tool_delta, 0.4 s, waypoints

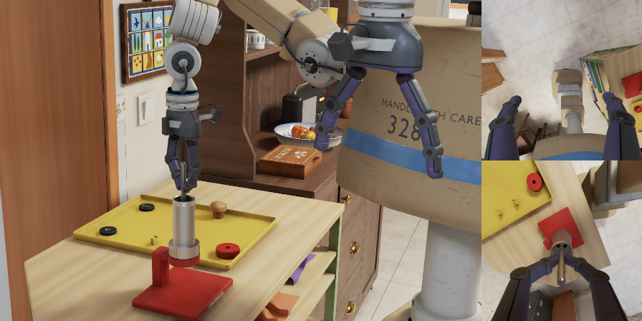R -100 398 1175, 1 100 1, 60 0 -80, 3, tips 0 -11 145, 0 9 146. L 156 200 717, 0 100 0, -72 0 69, 126, tips 0 75 146, 0 -74 147. Base. Camera 633, 1 28 96, 100 -2 0

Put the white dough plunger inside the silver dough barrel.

R501500510500500500497t500519490i500471483 L500499500 B500500500
